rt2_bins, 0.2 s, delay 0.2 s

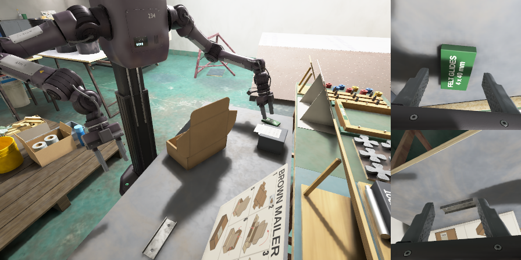R 430 -358 156, 49 0 -87, 0 100 0, 57. L 540 484 45, 40 0 -91, -1 100 0, 72. Base. Camera 951 -504 605, -59 58 -56, 70 71 0

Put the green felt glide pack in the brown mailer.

0 128 128 128 128 128 128 122 133 128 123 128 128 128 88 128 128 128
